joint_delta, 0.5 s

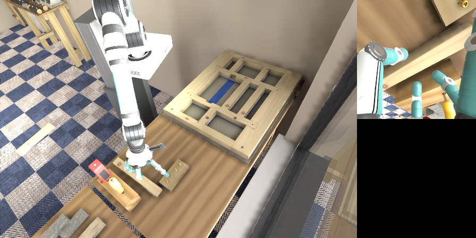R joints 61 43 98 -13 36 54, 305 -517 90, -8 -12 -99, -25 -96 14, 54, tips 0 -35 146, 111 -36 131, 21 28 146, -20 29 146, -113 -37 129. Torso joints 732. Base. Camera 689 -798 900, -32 55 -77, 92 37 -11

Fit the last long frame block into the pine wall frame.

R550493524503439450501t500500500i503499497m500500500r500500500l500500500 B500500500
